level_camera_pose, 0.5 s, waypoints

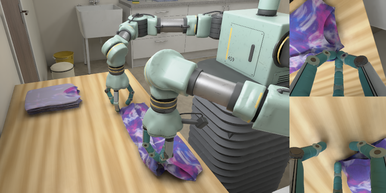R -108 491 820, 0 100 7, 83 4 -56, 54, tips 0 -35 146, 30 18 147, -30 18 146. L 41 420 438, 0 100 0, 36 0 -93, 0, tips 0 6 148, 8 -7 147, -7 0 146. Base. Camera 509, 0 49 87, 100 0 0
R473623455500600507583504444054t500500500i500500500m500500500 L510605360500600500536500407000t500500500i500500500m500500500 B500500500

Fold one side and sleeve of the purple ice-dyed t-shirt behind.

R469623453500600507583504444053 L510605360500600500536500407025t500476484i473518478m526511480
